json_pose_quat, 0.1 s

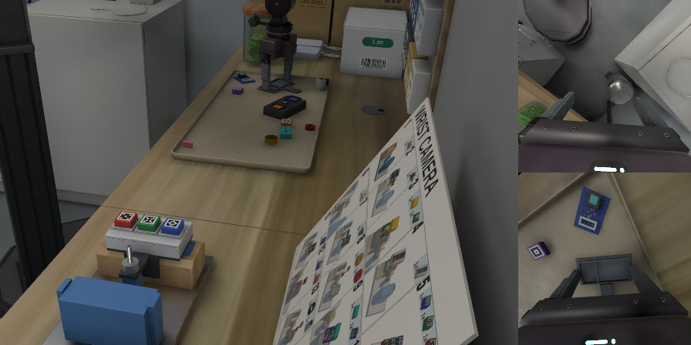R 538 -110 772, 0 0 -100, 90 44 1, 92. L 411 423 974, 0 0 -100, 0 100 0, 110. Base. Camera -192 -1334 1251, 43 77 -47, 88 -47 3
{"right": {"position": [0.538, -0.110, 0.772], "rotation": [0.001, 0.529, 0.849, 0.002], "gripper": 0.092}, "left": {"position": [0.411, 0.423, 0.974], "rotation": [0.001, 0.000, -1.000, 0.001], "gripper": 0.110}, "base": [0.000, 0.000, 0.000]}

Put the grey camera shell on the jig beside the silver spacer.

{"right": {"position": [0.532, -0.117, 0.795], "rotation": [0.001, 0.529, 0.849, 0.001], "gripper": 0.082}}
